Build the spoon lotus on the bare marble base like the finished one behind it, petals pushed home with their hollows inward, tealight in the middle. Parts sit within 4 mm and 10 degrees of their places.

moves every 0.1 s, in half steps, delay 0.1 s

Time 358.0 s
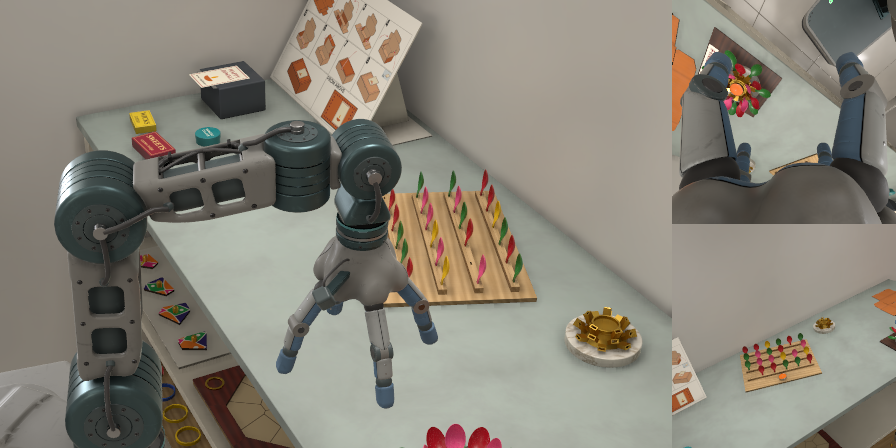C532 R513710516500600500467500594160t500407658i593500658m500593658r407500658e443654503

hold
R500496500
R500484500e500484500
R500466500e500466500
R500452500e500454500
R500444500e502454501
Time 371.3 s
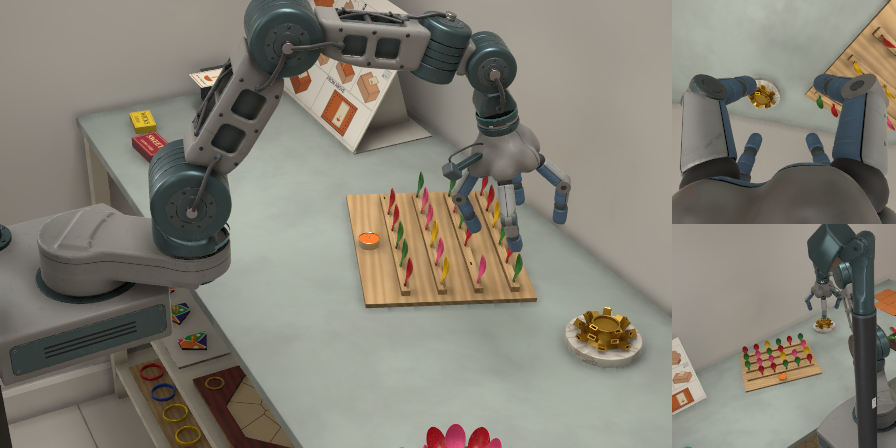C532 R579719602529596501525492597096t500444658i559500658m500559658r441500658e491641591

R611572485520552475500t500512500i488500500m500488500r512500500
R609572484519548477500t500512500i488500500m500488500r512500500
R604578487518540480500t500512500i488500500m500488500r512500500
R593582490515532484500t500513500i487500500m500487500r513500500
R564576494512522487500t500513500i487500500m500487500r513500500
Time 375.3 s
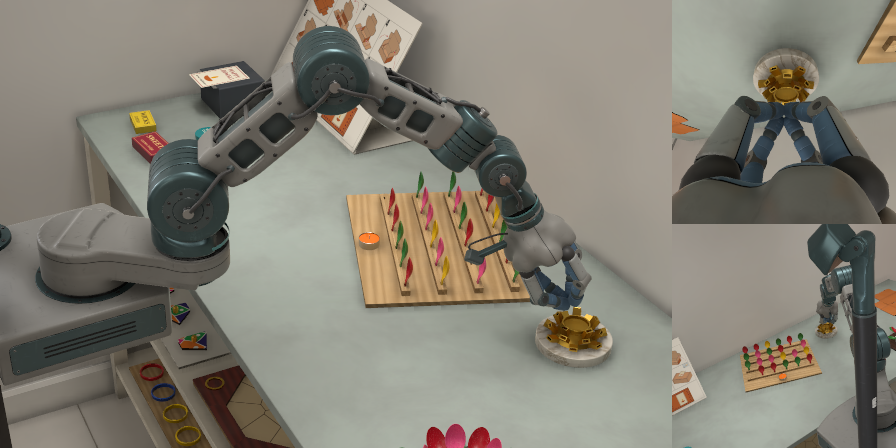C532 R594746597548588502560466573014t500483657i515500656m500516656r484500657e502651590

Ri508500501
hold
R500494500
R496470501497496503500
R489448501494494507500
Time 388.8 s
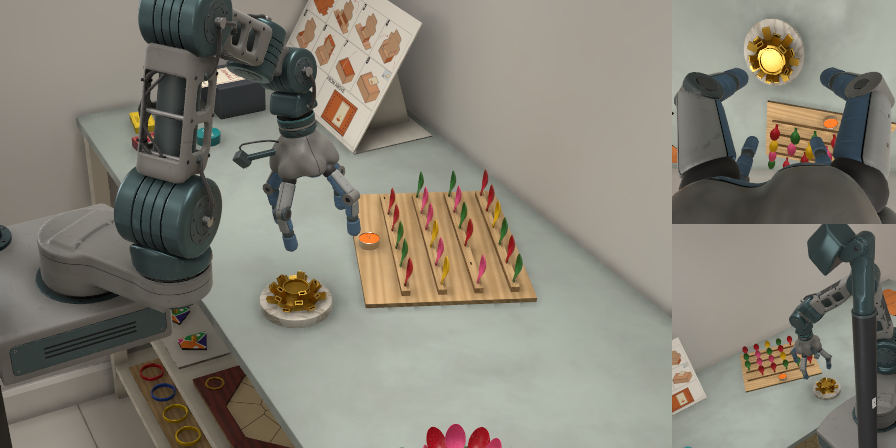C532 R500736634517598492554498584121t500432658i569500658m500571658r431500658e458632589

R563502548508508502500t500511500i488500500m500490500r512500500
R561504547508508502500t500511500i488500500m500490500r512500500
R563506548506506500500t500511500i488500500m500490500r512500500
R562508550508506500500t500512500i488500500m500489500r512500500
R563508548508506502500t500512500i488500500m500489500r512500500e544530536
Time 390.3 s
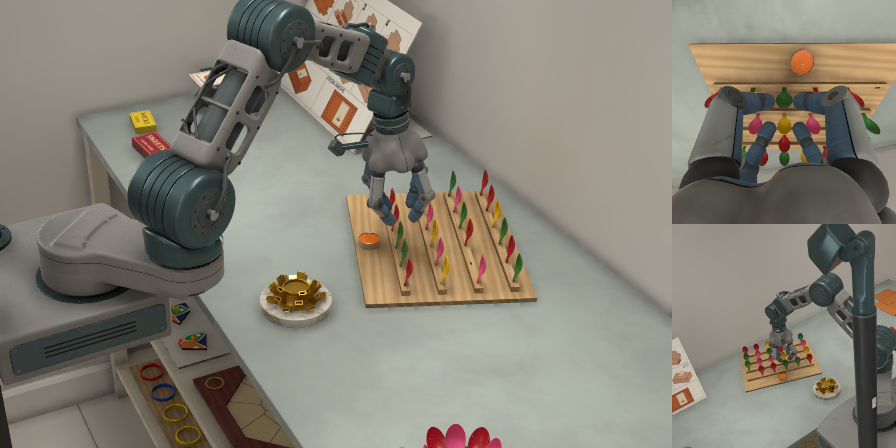C532 R533747660513599501564491577041t500470658i529500657m500530658r471500658e482647613

R498504499t500506500i495500500m500494500r505500500
R498510499
R500516500m500494500r505500500
R500520500t500503499i497500499m500496499r504500499
R501518498501500502500t500501500i499500500m500498500r502500500
R502516499i499500500
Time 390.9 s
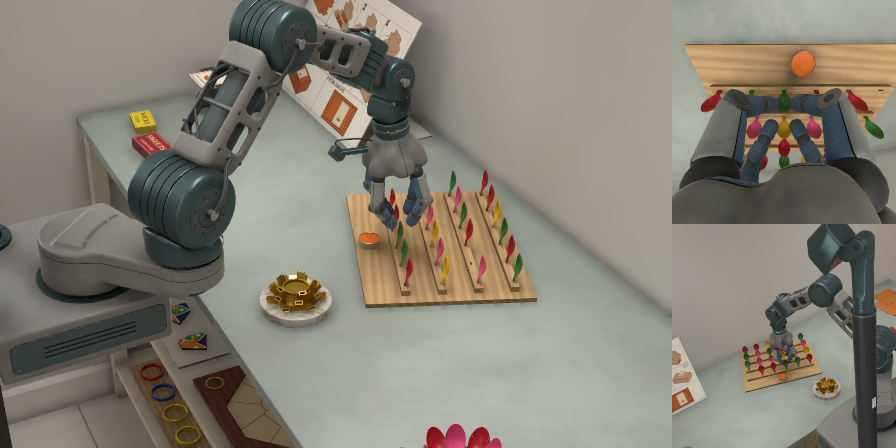C532 R533750660512599501564491577028t500477657i524500657m500524657r476500657e483649613

R504516499500500500500
R502518501
R499516502t500506500i496500500m500494500r505500500
R502514501
R502512501t500506500i496500500m500494500r505500500
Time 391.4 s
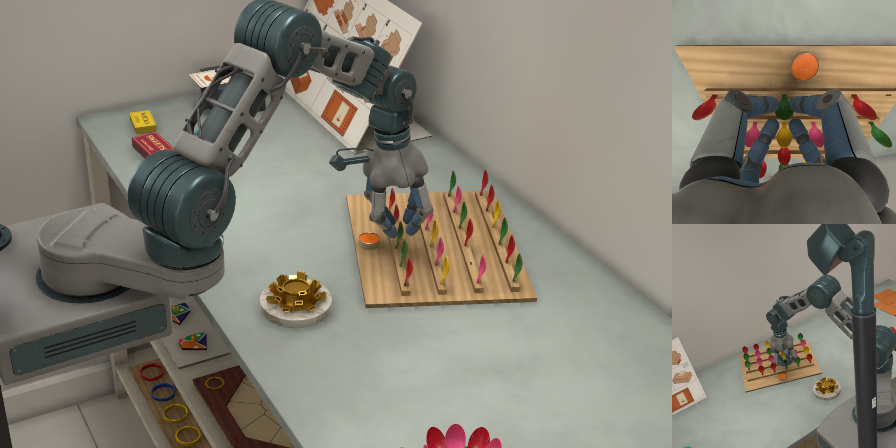C532 R533754660512599501563492577022t500480658i522500657m500521658r479500658e484651615

Ri496500500m500496499r505500500
Rt500502500i496500500m500497500
Rt500502499i499500499m500497499r502500499
Rt500501499i497500500m500499500r501500500
hold
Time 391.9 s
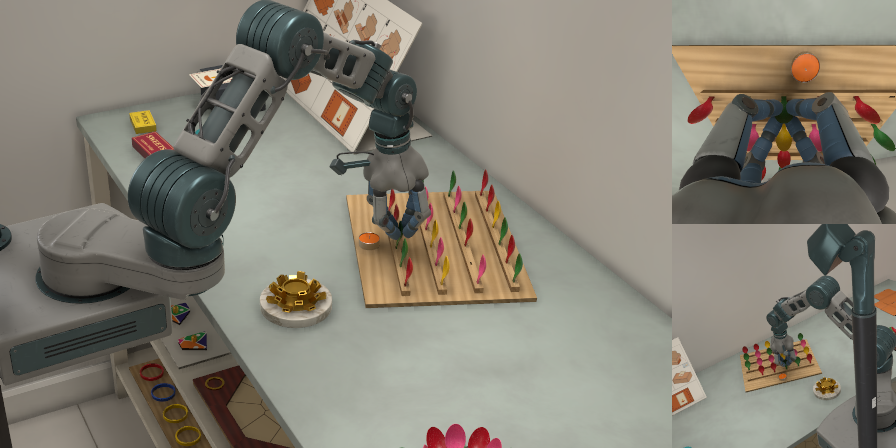C532 R533755660512599501564492577012t500484658i517500657m500515657r484500657e485651615

hold
R498500499
R496496499
R496490499
R498480499t500504500i495500500m500495500r505500500
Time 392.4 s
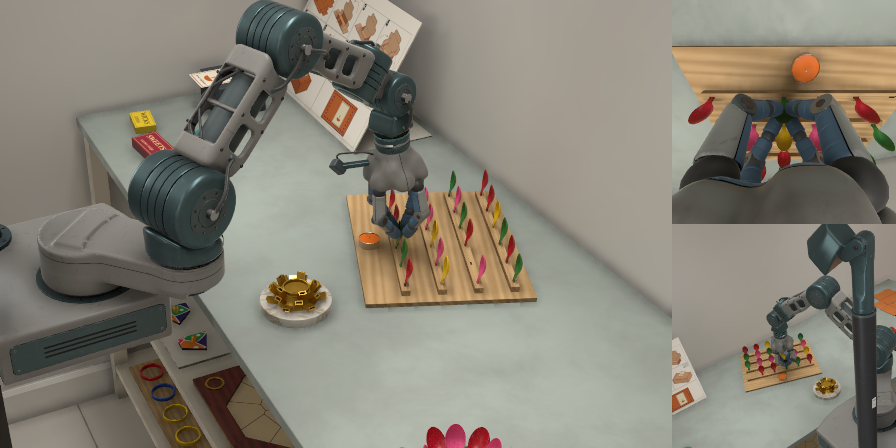C532 R533755659512599501564491577012t500485657i516500657m500516658r484500658e484650615

R498470499
R500458500t500499500i499500499m500499499r502500499
R500448500t500502498i495500497m500494496r506500496
R491442489504506499500t500504497i492500495m500491494r509500494
R475438465509514498500
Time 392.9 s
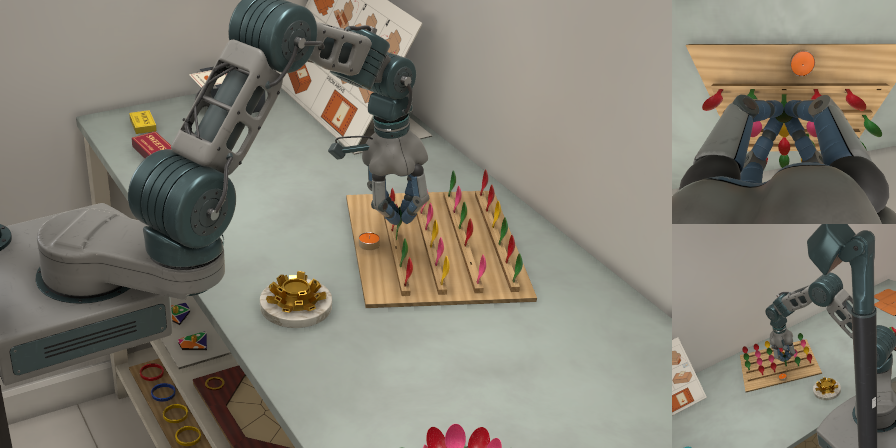C532 R533745659512599502564491577009t500486657i514500657m500514657r486500658e480645611

R455450434521532500500m500493496
R434474407535552502500i494500497e427452368
R420498391548568506500r507500497e415460352
R415510387555578512500
R417516394561580520500
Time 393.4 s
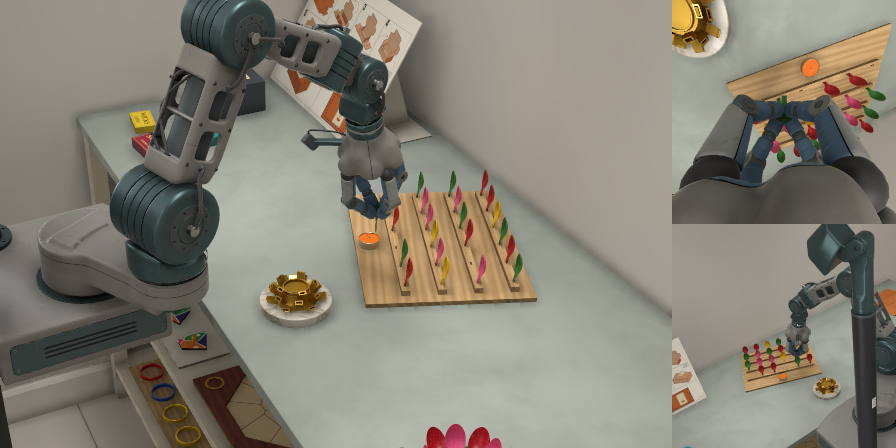C532 R518737639516596524589475539008t500487656i513500657m500513657r487500657e462634579

R421518399563580527500
R423520400563576533500e442498408
R423524400566572538500e456520410
R424528398566568545500e487538409
R421532395566564551500e512554395
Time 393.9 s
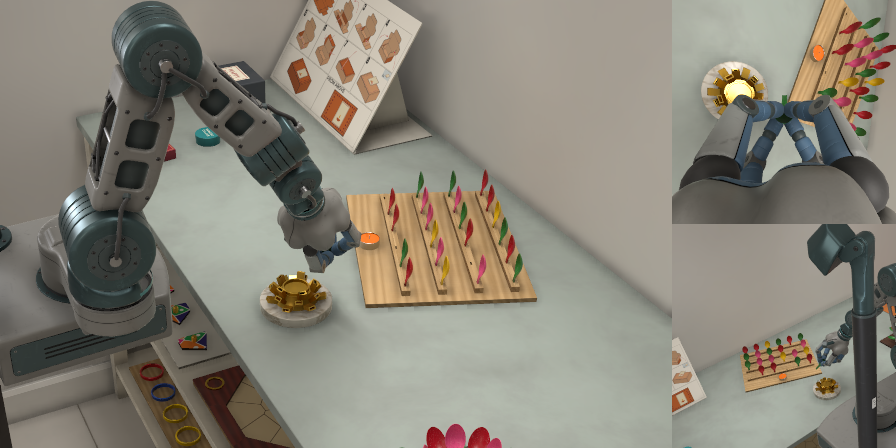C532 R498742614521577560593502465008t500487656i513500657m500513657r487500657e449635554

R426542399564556550500
R428556406559546549500
R444564435547534539500
R475566480528520525500e538604428
R495552509513508512500e530574476
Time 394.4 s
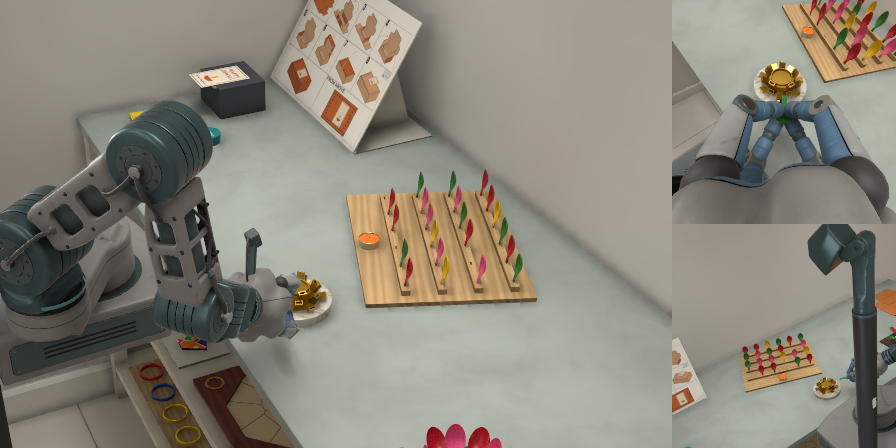C532 R481754593525552582561557445008t500487656i513500657m500513657r487500657e458660525

R501528511
hold
hold
R500500500
hold
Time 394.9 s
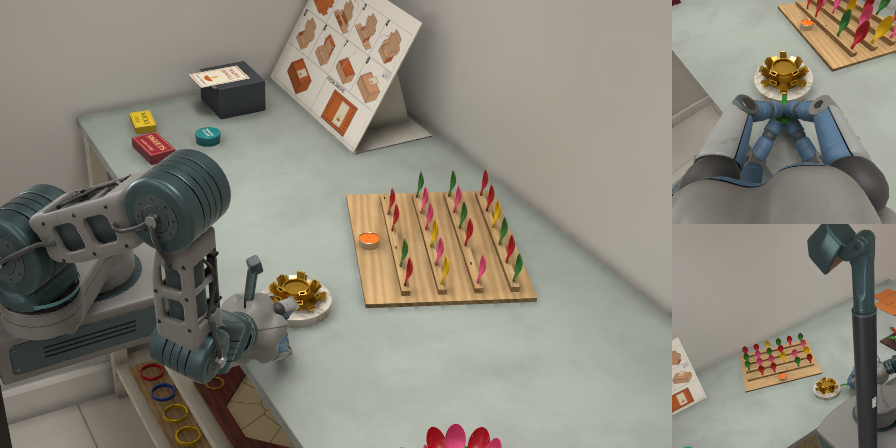C532 R482760594525550583558561446008t500487656i513500657m500513657r487500657e460664525

R501500504500498500500
R503500509501496498500
R503502511
R502502507
R501504504
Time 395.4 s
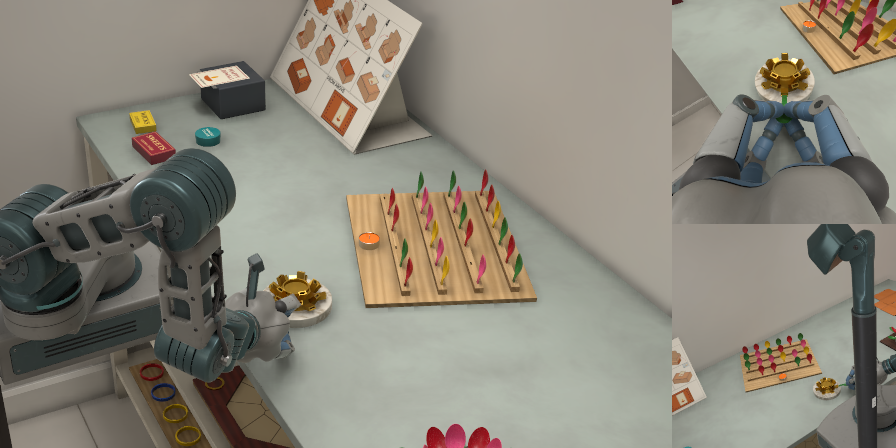C532 R482760596524549584560561447008t500487656i513500657m500513657r487500657e461665526

R503504505
R502504507
R502502507
hold
hold
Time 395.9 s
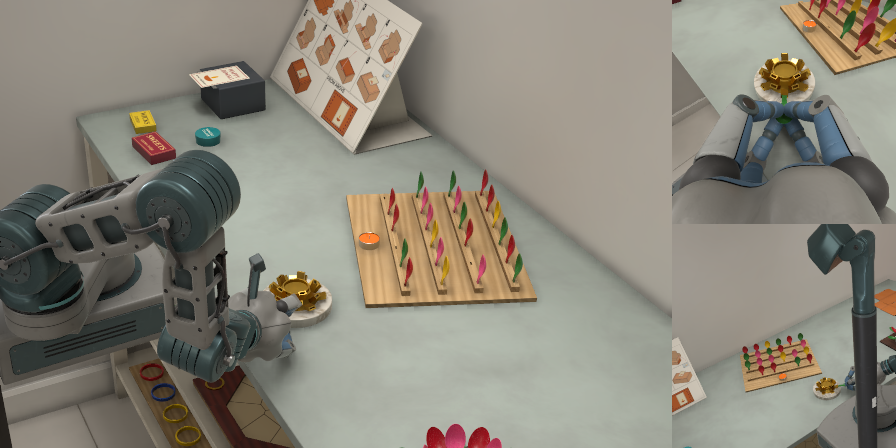C532 R482761597524549584560561447008t500487656i513500657m500513657r487500657e463665527

hold
R501502504t500506497i489500494m500489494r512500493
R502502507498500499500t500509495i485500491m500484491r517500490
R503504509
R503504509i486500492
R503504509t500508496i486500492m500484491
hold
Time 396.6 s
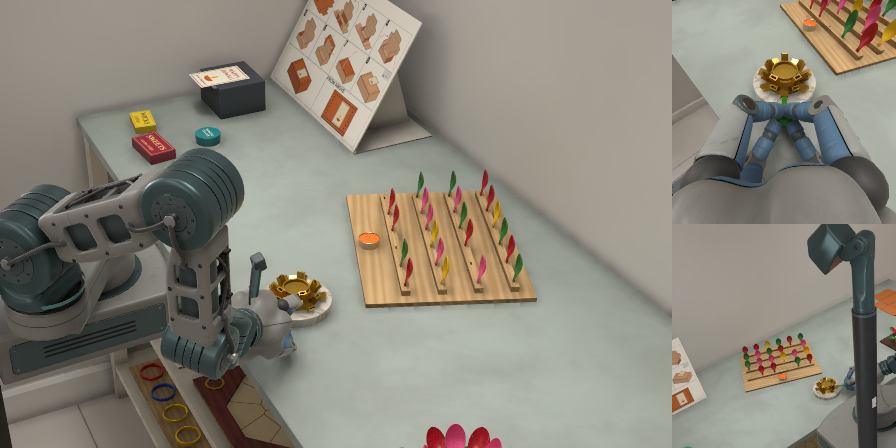C532 R483761598524550583560560447005t500488655i511500655m500513656r488500656e464666528

R503502505
hold
R501502502
hold
hold
Rt500507496i488500493m500486492r514500492
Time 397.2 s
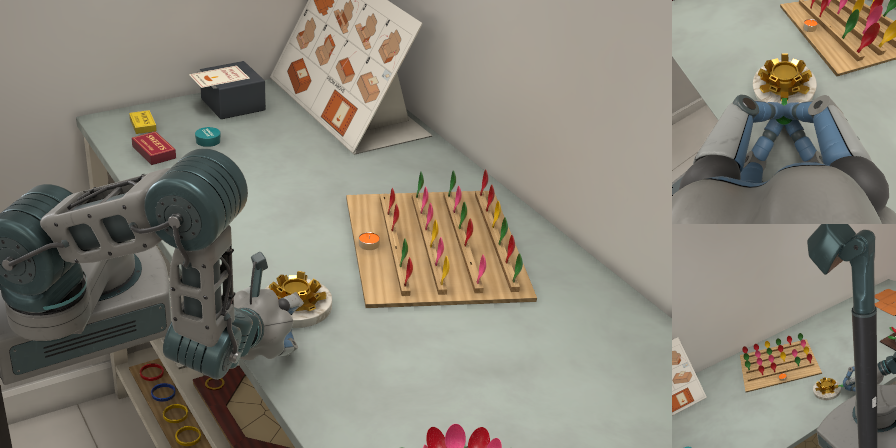C532 R483762599524550583560560447006t500488655i511500655m500513656r487500656e465666529

Rt500501499i496500497m500494496r506500496
R500500500t500495501i505500501m500503500r496500500
Rt500493502i508500502m500507501r493500501
Rt500492503i509500503m500507502r493500502
Ri508500502
Rt500498501i503500501m500502501r498500501
hold
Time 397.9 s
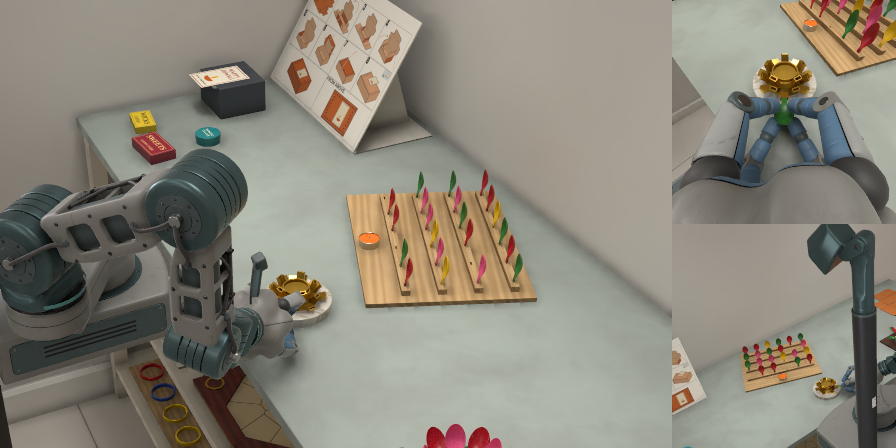C532 R483762599524550583560560447022t500479658i521500658m500520658r480500658e465666529

R501498498t500501500i498500500
Rm500499500
R499498496
R496496493
R494490484
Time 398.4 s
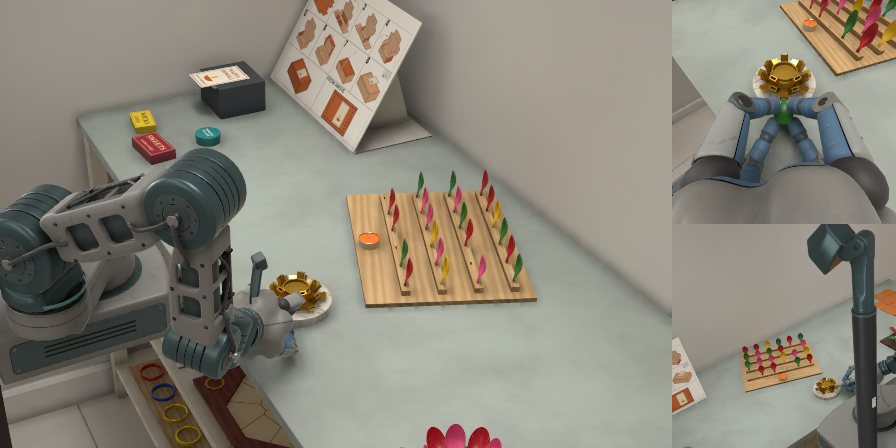C532 R483761598524550583560560447020t500480658i519500658m500519658r480500658e464665528

R491484472
R499468475497498497500t500496500i504500500m500504500r496500500
R512446489490492491500e460434523
R538442520475482478500e458416571
R565452557457468462500e471408612
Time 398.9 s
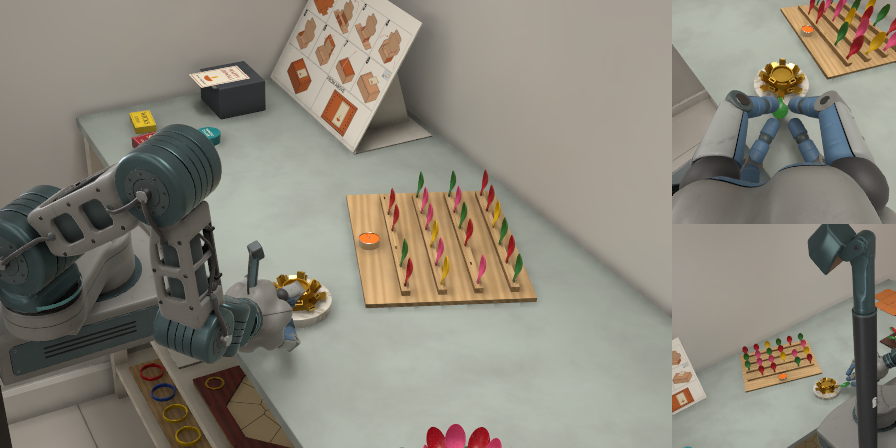C532 R485752595523555580567550446027t500477658i523500658m500523658r477500658e455653532

R579462580443454452500e477416627
R579470584440446451500
R575474579439442453500
R571478575440438457500
R570482575440432461500
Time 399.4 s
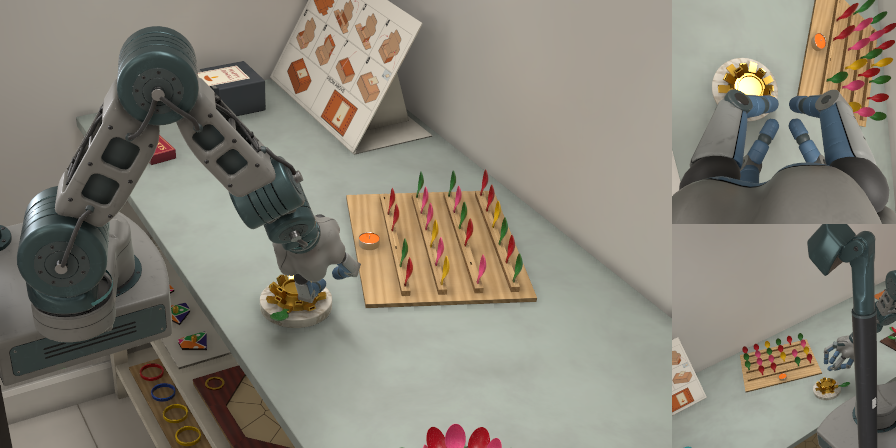C532 R504745615519582554597492477028t500476658i523500658m500523658r476500658e452637559

R568484572441428468500
R570486575441426474500
R573490578441424480500
R578496582441424487500
R583500585445428494500
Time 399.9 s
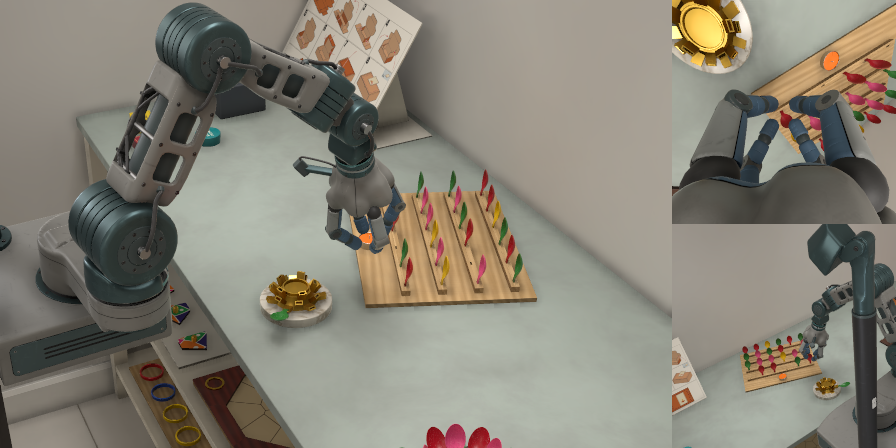C532 R523741634514597519583478551028t500476658i523500658m500523658r476500658e467640582

R571514575457442498500
R548536548473464500500
R524538518487482500500
R510524501
hold
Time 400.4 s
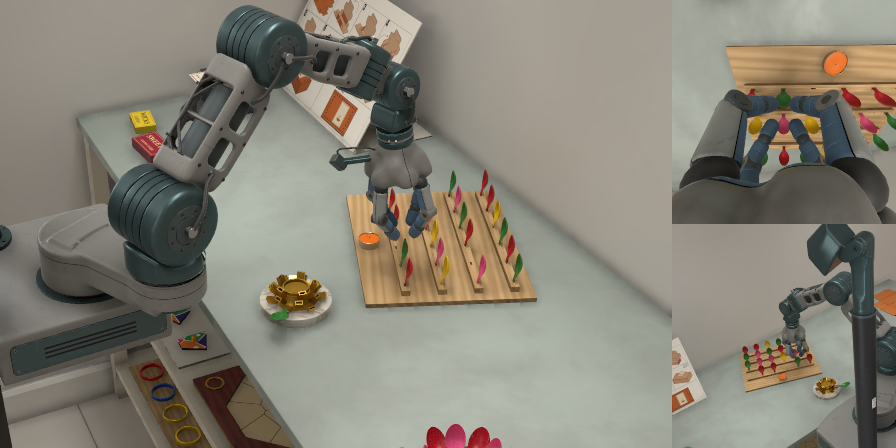C532 R534746645512599502564491577028t500476658i523500658m500523658r476500658e480648600

hold
hold
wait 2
R501502498
hold
hold
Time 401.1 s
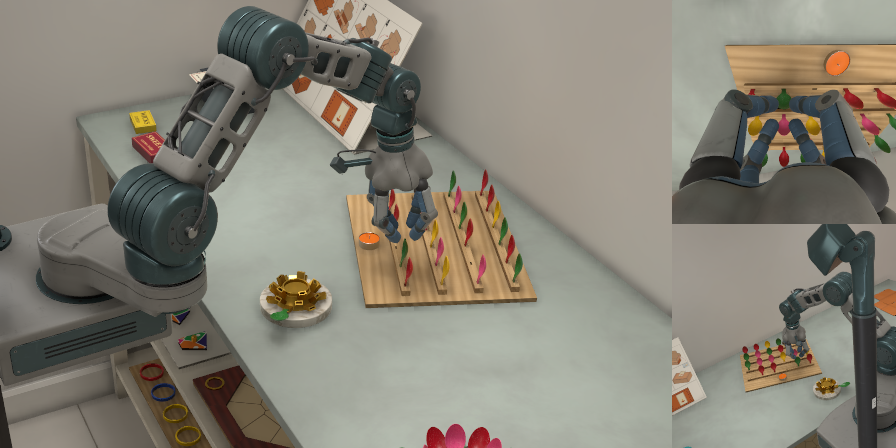C532 R534747645512599502564491577028t500476658i523500658m500523658r476500658e480648600

hold
R502514501498500499500
R504528501
R504534501
R504532499t500507500i494500500m500494500r506500500
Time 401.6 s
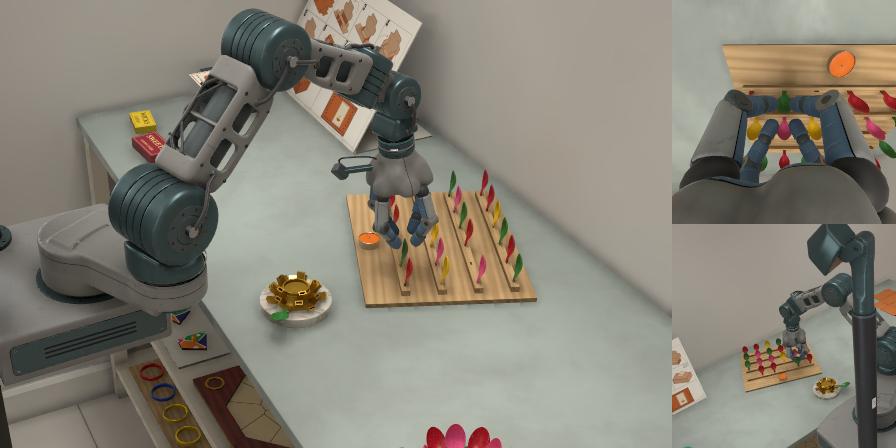C532 R534751645512599501564492577028t500476658i523500658m500523658r476500658e481650602

R502524501
R502518501t500507499i494500499r506500499
R500510500m500497499
R500504500t500505498i492500497m500493497r507500497
Rt500502499i497500499m500497499r503500499
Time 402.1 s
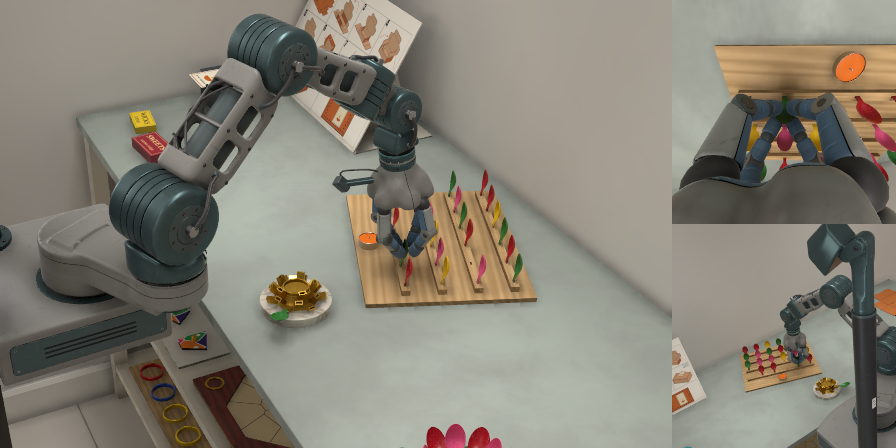C532 R535756645512599501564492577013t500485657i516500657m500516657r483500657e483652603

Rt500504498i494500497m500493497r506500497
Ri497500499m500495498r503500499
Rt500502499
Rr503500499
R496498499i497500498
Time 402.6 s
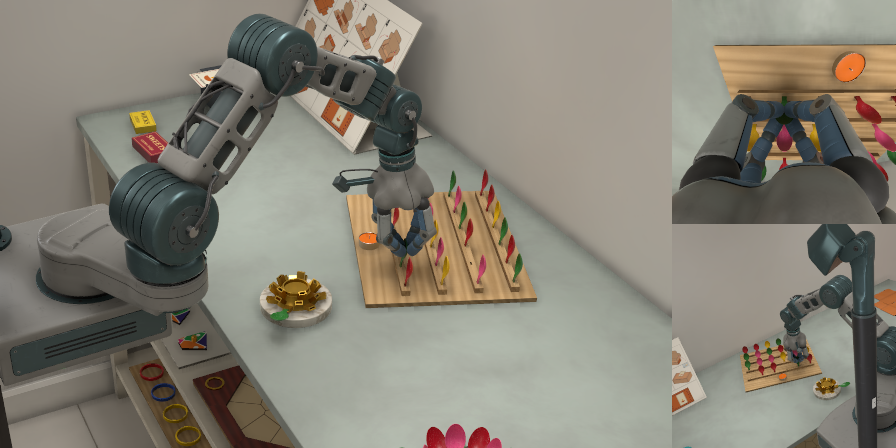C532 R535756645512599501564492577009t500486656i514500656m500515657r485500656e483652603

R496492499t500502499e493500494
R496486499r504500498e493498494
R498474499e493494494
R499464502m500495498
R500452500
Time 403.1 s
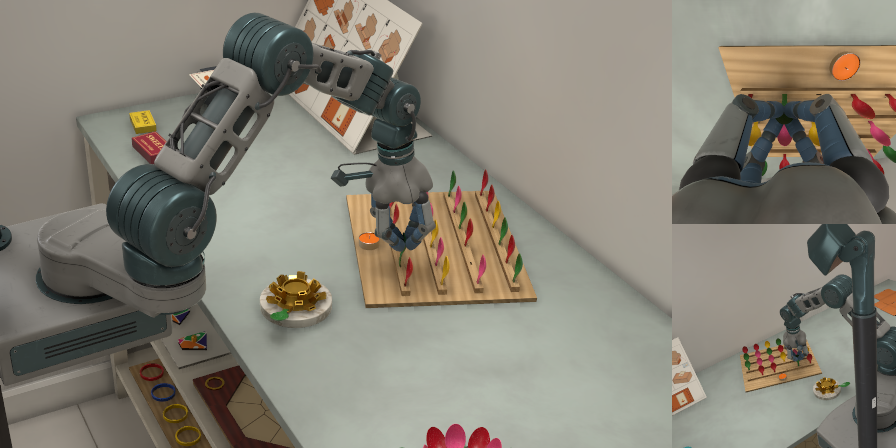C532 R534751645512599501564492577009t500487656i513500656m500515657r486500656e481650601

R499446496501500502500m500495497
R488442476507508506500i497500499r504500498
R477446451516518515500
R462474416531536530500t500503499i496500499m500494498r505500498
R451508390543550546500i496500498
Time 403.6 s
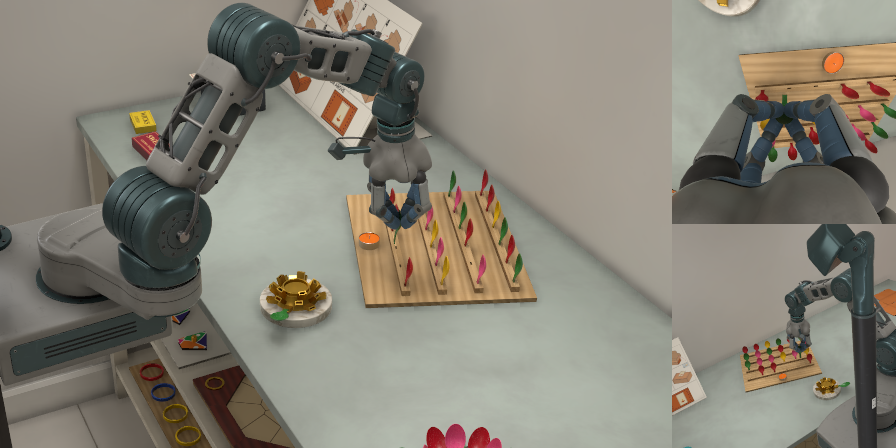C532 R530738636503599511574491567009t500487656i513500656m500514656r486500656e477643588

R447530382549560560500
R448534388548562571500m500494497
R448538393544558578500r505500497
R450542395539554580500
R445554398532546582500
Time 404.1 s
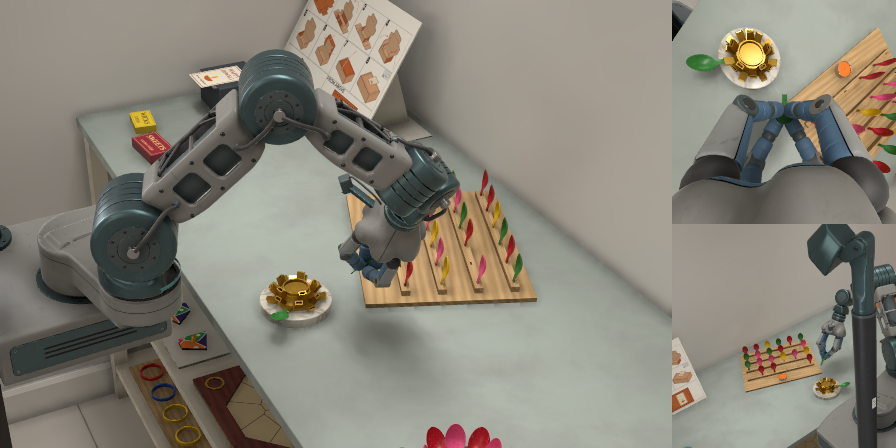C532 R516746608465576554594527523008t500487656i513500656m500514656r486500656e491654559

R441562410527536577500
R452564450519524556500
R465558490509512532500
R481536509e514542496
R494514507e500516500
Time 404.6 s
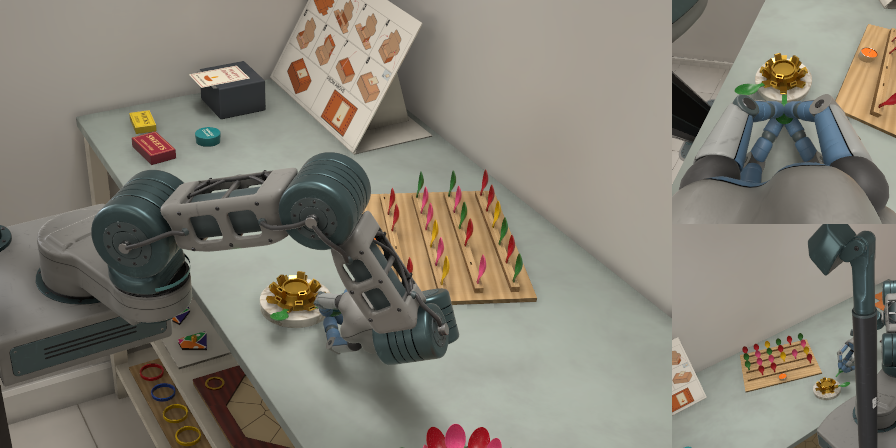C532 R505759598450549571578562512008t500487656i513500656m500514656r486500656e503676544

R500502500500500500500
hold
hold
R497498503498502499500
R492498506496502501500
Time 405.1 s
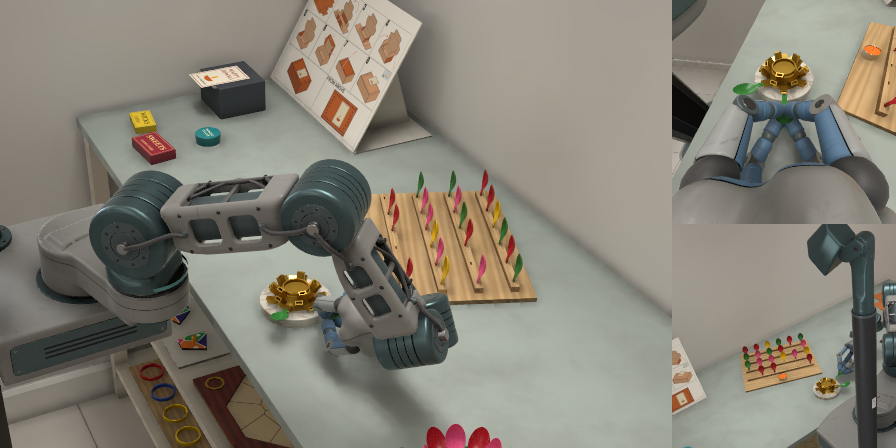C532 R505760598450550571578562511008t500487656i513500656m500514656r486500656e502676544

R493500508
R496504507498500499500
R496504505
R497504503
R496504505
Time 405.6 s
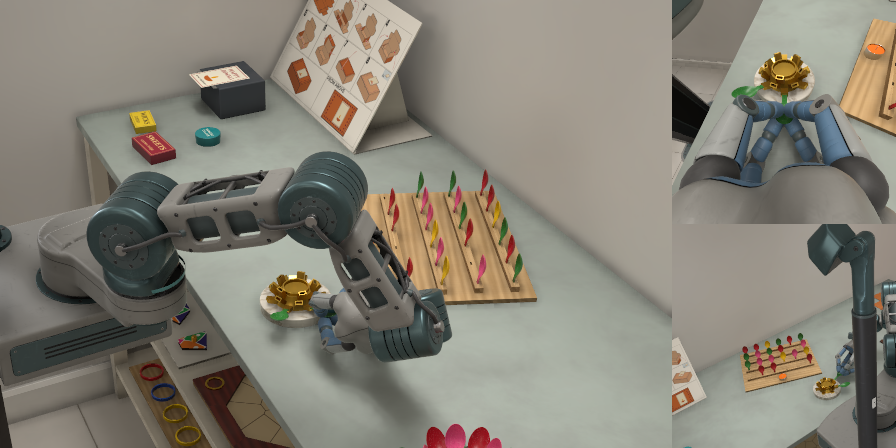C532 R503760600451551570578562510008t500487656i513500656m500514656r486500656e501675545

R496504505
hold
hold
R499500502
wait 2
R497500503t500505497i492500496m500489494r509500495
R496500507498500499500t500508495i488500493m500485491r514500492
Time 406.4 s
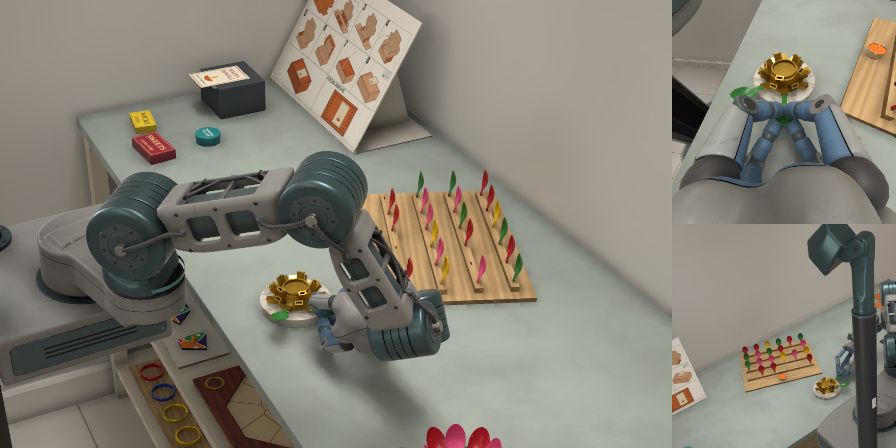C532 R503761601451551570578562510007t500487656i513500656m500514656r486500655e501675545

R495502509i487500493m500484491
R496504507t500508496i487500493m500486492
R494504507
R494504507
Ri488500493
